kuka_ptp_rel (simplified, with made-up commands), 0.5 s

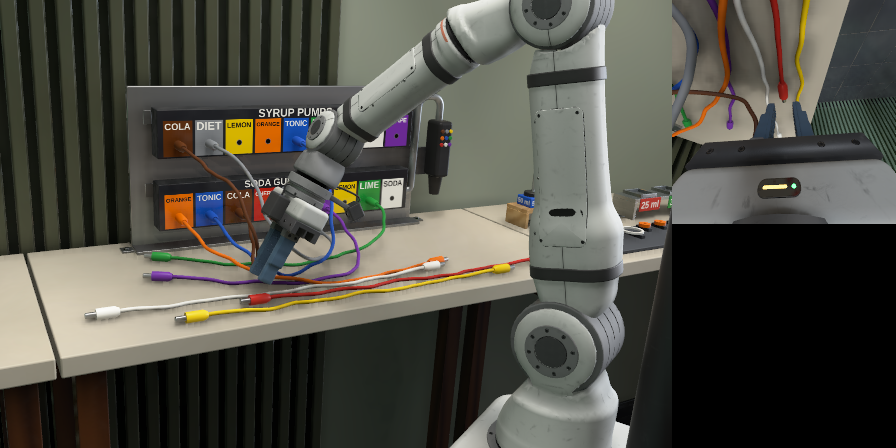R joints 2 4 125 39 45 -91, 488 83 52, 23 44 -87, -89 46 0, 24. Torso joints 278. Base. Camera -146 845 421, 53 -80 -28, -82 -57 5

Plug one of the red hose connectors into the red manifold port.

PTP_REL {A1 -0.01, A2 2.73, A3 2.67, A4 4.75, A5 -4.10, A6 -5.45}
